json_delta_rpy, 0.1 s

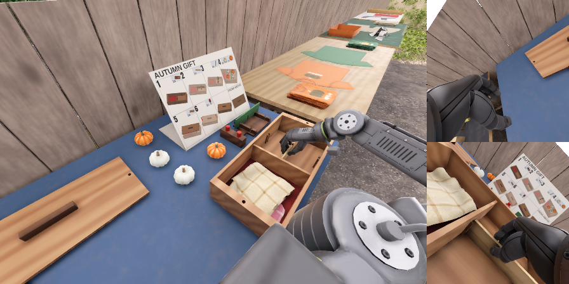R 268 -524 49, 11 2 -99, 96 26 11, 4, tips 13 33 104, 20 49 105, 4 48 105, -11 47 102, -23 46 92. L 281 457 192, 0 0 -100, -92 -40 0, 44, tips 13 -11 105, 17 -67 105, 3 -68 105, -11 -68 102, -24 -70 92. Base. Head -40 43. Camera 113 -54 488, 56 -47 -68, -64 -76 0

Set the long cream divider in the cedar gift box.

{"right": {"grip": 0.08, "thumb": {"thumb_x": 0.0, "thumb_y": -1.4, "thumb_z": 0.1}, "index": {"index_x": 0.0, "index_y": 1.9, "index_z": 0.1}, "middle": {"middle_x": 0.0, "middle_y": 1.2, "middle_z": -0.1}, "ring": {"ring_x": 0.0, "ring_y": 1.2, "ring_z": -0.1}, "little": {"little_x": 0.0, "little_y": 1.4, "little_z": 0.0}}}
